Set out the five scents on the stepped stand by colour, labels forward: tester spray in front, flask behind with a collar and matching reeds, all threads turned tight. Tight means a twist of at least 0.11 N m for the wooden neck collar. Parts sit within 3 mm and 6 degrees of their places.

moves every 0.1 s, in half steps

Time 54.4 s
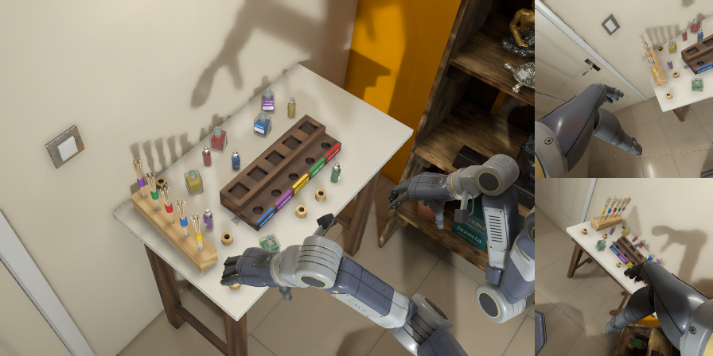C553 R591770431500600500413500548096t515488623i521606624m504606625r487607622l472604602e636782385 L501748377500600500588500452096t515512623i521394624m504394625r487393622l472396602e577750355

R501498498 L502498496
hold
Li501500500r500511501l500502501
R502500496 L501500498i502500500m501500500r500542494l502524507
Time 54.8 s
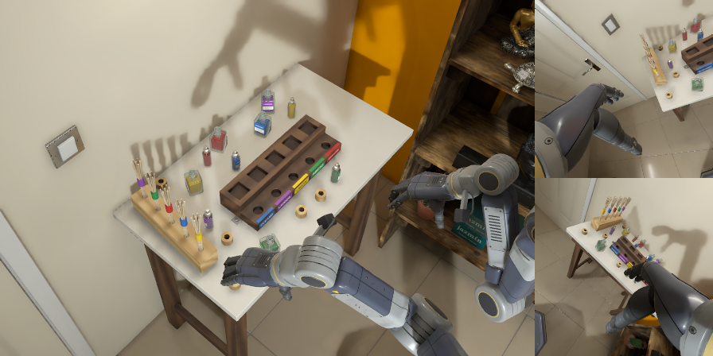C553 R591770431500600500413500548096t515488623i521606624m504606625r487607622l472604602e635782385 L501748377500600500588500452096t515512623i522395624m504394625r487400622l472398603e577750355

Li502500500m502500500r502563467l506554496
Lr503551448l507561468
Ll504538454
Ll502511463
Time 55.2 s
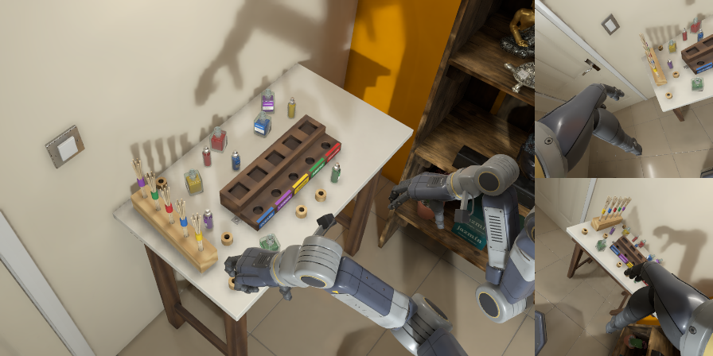C553 R592770431500600500413500548096t515488623i521606624m504606625r487607622l472604602e635782385 L501748377500600500588500452096t515512623i523394624m506394625r490460572l478462569e577750355

Ll500500484
Lr500500495l501500494
hold
Ri501500500r500489501l500498501 Lr500499497
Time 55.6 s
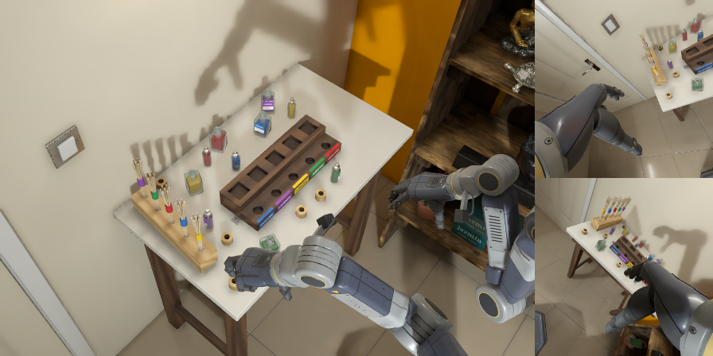C553 R591770431500600500413500548096t515488623i521606624m504606625r487606622l472604602e635782385 L501749377500600500588500452096t515512623i523394624m506394625r490460567l479461559e577750355

Ri502500500m501500500r500458494l502476507
Ri502500500m502500500r502437467l506446496
Rm502500500r503449447l507439468
Rr502476456l505461455
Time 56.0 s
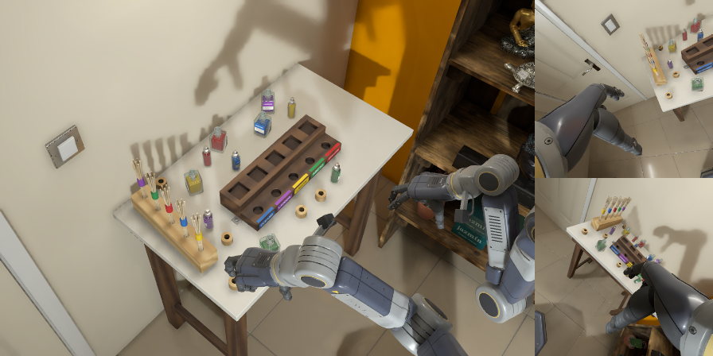C553 R591770431500600500413500548096t515488623i523606624m506606625r490540580l478541587e635782385 L501748377500600500588500452096t515512623i523394624m506394625r490460567l479461559e577750355

Rr501496479l501489465
Rl500501483
Rr500500498
Rr500501496l501500497 B502499499
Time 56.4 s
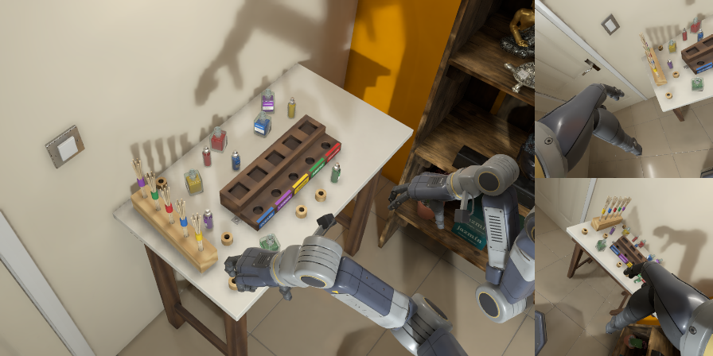C553 R592770431500600500413500548096t515488623i523606624m506606625r490539569l478539561e635782385 L501748377500600500588500452096t515512623i523394624m506394625r490460567l479461559e577750355

B508496497
Rr500500498 B517492495
Rr500500499 B525489492
B532485489
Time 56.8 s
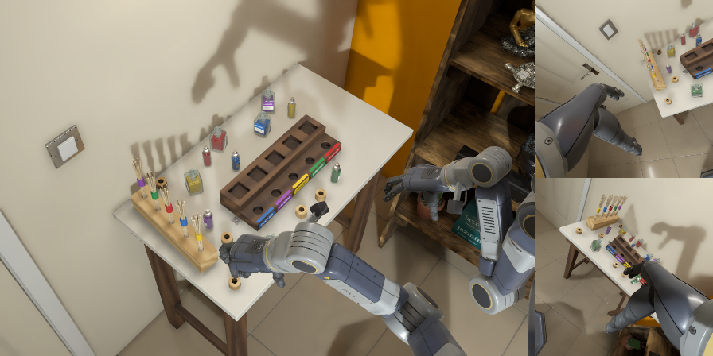C553 R588770439500600500414500550096t515488623i523606624m506606625r490540566l479539560e632782391 L497748386500600500587500450096t515512623i523394624m506394625r490460567l479461559e573750362

B538482487
B544479486
B548477484
B552476483
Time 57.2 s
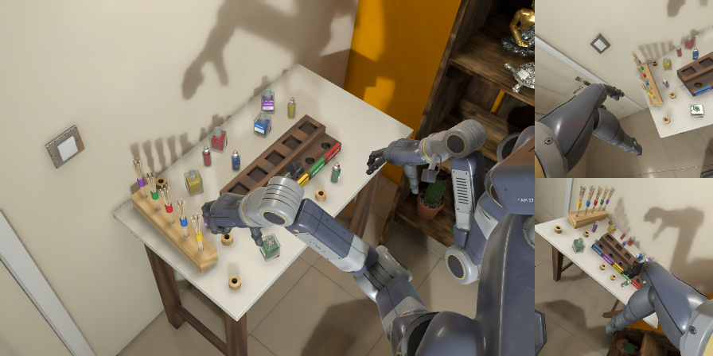C553 R580770459500600500416500554096t515488623i523606624m506606625r490540566l479539560e622782408 L486748411500600500584500446096t515512623i523394624m506394625r490460567l479461559e562750382

B554475482
B556474482
B556473482
B554474482
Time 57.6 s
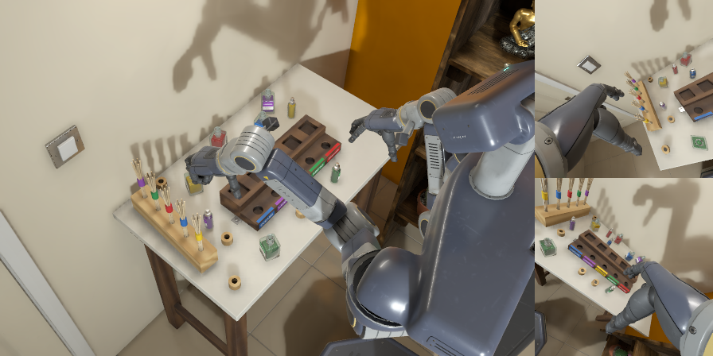C553 R571770485500600500419500559096t515488623i523606624m506606625r490540566l479539560e611782430 L475749442500600500581500441096t515512623i523394624m506394625r490460567l479461559e549750408

B552475482
B549477483
B544479485
B538482488
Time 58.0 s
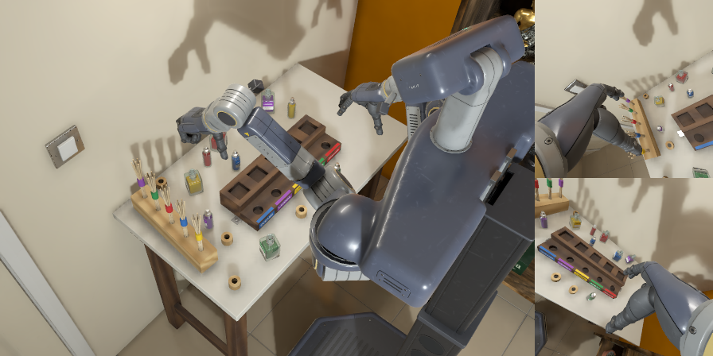C553 R566770507500600500422500563096t515488623i523606624m506606625r490540566l479539560e602782451 L468749469500600500578500437096t515512623i523394624m506394625r490460567l479461559e540750432

B532485490
B525489492
B518492494
B510496496
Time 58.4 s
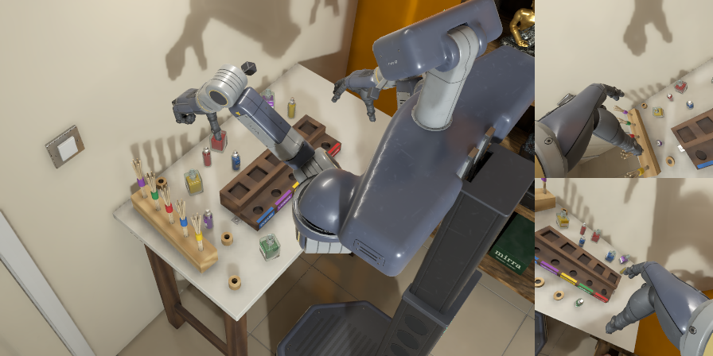C553 R563770517500600500424500565096t515488623i523606624m506606625r490540566l479539560e598782462 L464749482500600500577500436096t515512623i523394624m506394625r490460567l479461559e535750444

hold
hold
hold
hold
